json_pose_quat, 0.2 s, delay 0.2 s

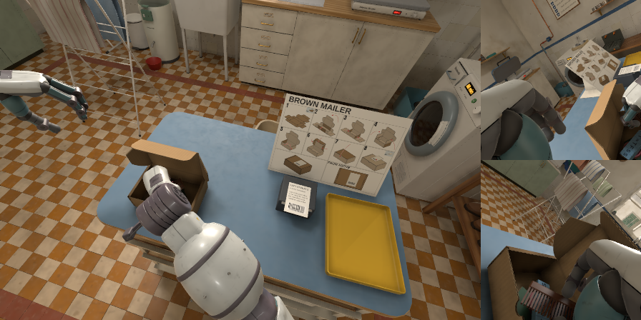R 724 172 107, 30 0 -95, 65 73 21, 17, tips 24 32 133, 26 83 135, 8 56 79. L 739 422 320, 18 -24 -95, -67 68 -30, 56, tips 21 -20 153, 30 -96 155, 6 -97 155. Base. Camera 441 -116 730, 60 14 -79, 28 -96 5
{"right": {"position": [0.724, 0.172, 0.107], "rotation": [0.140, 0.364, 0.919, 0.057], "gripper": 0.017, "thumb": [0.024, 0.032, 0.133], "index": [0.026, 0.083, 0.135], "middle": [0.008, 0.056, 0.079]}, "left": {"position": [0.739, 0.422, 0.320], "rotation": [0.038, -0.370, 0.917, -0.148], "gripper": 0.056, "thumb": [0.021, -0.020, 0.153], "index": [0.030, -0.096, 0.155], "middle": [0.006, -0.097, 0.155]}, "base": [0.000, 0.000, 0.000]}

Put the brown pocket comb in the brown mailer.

{"right": {"position": [0.762, 0.200, 0.075], "rotation": [0.106, 0.356, 0.927, 0.042], "gripper": 0.002, "thumb": [0.024, 0.037, 0.131], "index": [0.027, 0.076, 0.133]}, "left": {"position": [0.739, 0.421, 0.320], "gripper": 0.057, "thumb": [0.021, -0.019, 0.153]}}
